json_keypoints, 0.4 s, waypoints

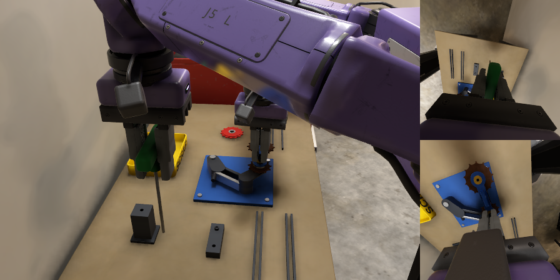R 368 -48 85, 0 0 -100, -95 30 0, 7. L 543 192 232, 0 0 -100, 98 -18 0, 21. Base. Camera 479 593 506, -2 -86 -51, -100 4 -3
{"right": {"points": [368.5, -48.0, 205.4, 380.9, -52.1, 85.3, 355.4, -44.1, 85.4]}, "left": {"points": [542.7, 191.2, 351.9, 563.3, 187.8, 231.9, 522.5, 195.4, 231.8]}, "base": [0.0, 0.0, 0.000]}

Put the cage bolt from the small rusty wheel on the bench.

{"right": {"points": [368.8, -47.9, 215.0, 378.3, -50.0, 95.0, 358.7, -46.1, 95.0]}, "left": {"points": [542.8, 191.5, 352.1, 552.8, 190.0, 232.1, 533.1, 193.7, 232.1]}, "base": [-0.2, 0.0, 0.000]}
